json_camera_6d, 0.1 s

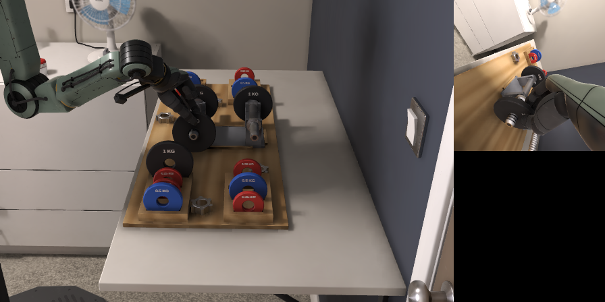R -90 -90 1429, 57 72 40, -1 -48 88, 8, tips 20 41 148, 31 68 149, 8 69 149, -14 51 68. Base. Camera 738, 1 -88 -48
{"arm": {"position": [-0.090, -0.090, 1.429], "rotation": [-0.824, 0.501, 0.265, -0.010, -0.479, 0.878], "gripper": 0.008, "thumb": [0.020, 0.041, 0.148], "index": [0.031, 0.068, 0.149], "middle": [0.008, 0.069, 0.149], "ring": [-0.014, 0.051, 0.068]}, "base": [0.000, 0.000, 0.000]}

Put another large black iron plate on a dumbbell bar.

{"arm": {"position": [-0.091, -0.103, 1.449], "rotation": [-0.823, 0.503, 0.264, -0.012, -0.480, 0.877], "gripper": 0.000, "thumb": [0.021, 0.067, 0.138], "index": [0.028, 0.059, 0.145], "middle": [0.007, 0.057, 0.144], "ring": [-0.014, 0.051, 0.068]}, "base": [0.000, 0.000, 0.000]}
